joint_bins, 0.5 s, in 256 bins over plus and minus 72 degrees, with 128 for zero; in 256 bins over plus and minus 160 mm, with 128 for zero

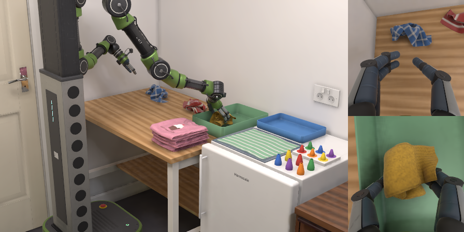R joints 21 26 47 50 -73 42, 665 -335 41, 47 0 -88, 1 -100 0, 66, tips 0 -42 145, 12 41 146, -12 40 146. L joints 27 -6 113 46 -96 49, 519 318 206, 64 6 -77, -11 -98 -17, 27, tips 0 23 146, 12 -21 146, -12 -21 146. Torso joints 757. Base. Camera -1149 -2206 956, 59 74 -33, 78 -62 0

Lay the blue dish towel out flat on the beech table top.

127 126 152 119 104 155 132 128 128 128 128 128 128 128 128 128 128 128 128 128 128 128 54 128 128 128 128 128 128 128 128 128 128 128 128 128
